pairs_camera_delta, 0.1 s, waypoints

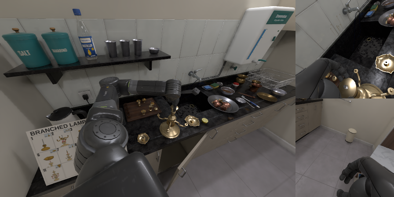R 487 747 -233, -9 55 83, 96 -18 23, 19, tips 15 30 124, 23 64 125, 7 64 125, -10 40 66, -22 39 59. L 171 52 627, 13 80 59, -18 60 -78, 39, tips 14 -18 124, 24 -73 125, 6 -72 125, -10 -43 56, -22 -42 51. Base. Head 57 38. Camera 667, 0 -79 -61

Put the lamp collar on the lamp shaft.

R: position x=+0 y=+0 z=+0 rotation rx=-0.2 ry=-0.4 rz=-0.2 thumb thumb_x=-1 thumb_y=+0 thumb_z=+0 index index_x=+0 index_y=-1 index_z=+0 middle middle_x=+0 middle_y=+0 middle_z=-1 ring ring_x=+0 ring_y=+0 ring_z=+0 little little_x=+0 little_y=-1 little_z=-1 | L: position x=+0 y=+13 z=+10 rotation rx=-0.2 ry=+0.1 rz=-0.1 grip=-14 thumb thumb_x=+1 thumb_y=-17 thumb_z=-3 index index_x=-1 index_y=+9 index_z=-2 middle middle_x=+0 middle_y=+8 middle_z=-2 ring ring_x=+0 ring_y=+1 ring_z=+0 little little_x=+0 little_y=+0 little_z=+0 | base forward=-1 left=+0 turn_left=-0.1 | head pan=-0.5 tilt=+0.0
